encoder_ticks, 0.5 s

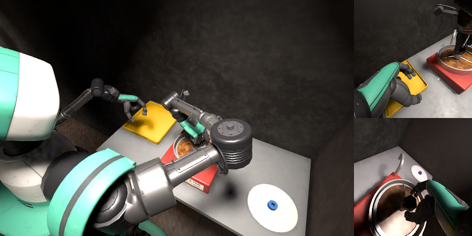R joints 101 40 -109 105 74 -107 151, 453 -221 170, 1 -1 -100, 4 -100 1, 50, tips 15 15 124, 24 80 125, 6 80 125, -10 40 66, -21 39 59. L joints 27 37 -25 126 50 -80 41, 429 71 205, -12 -39 -91, -96 26 1, 52, tips 15 -13 124, 24 -80 125, 6 -80 125, -10 -40 66, -22 -39 60. Torso joints 323. Base. Camera -40 -416 804, 63 37 -69, 49 -87 -2
3198,2502,803,3243,2893,825,3767,50,15,15,124,24,80,125,6,80,125,-10,40,66,-21,39,59,2353,2464,1765,3484,2613,1135,2510,52,15,-13,124,24,-80,125,6,-80,125,-10,-40,66,-22,-39,60,323,0,0,2048

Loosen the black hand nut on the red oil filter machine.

3193,2498,788,3239,2888,842,3773,54,15,14,124,23,80,126,6,80,125,-10,40,66,-21,39,59,2356,2464,1766,3485,2614,1131,2512,52,15,-13,124,24,-79,125,6,-80,125,-11,-40,66,-21,-39,60,322,0,0,2048
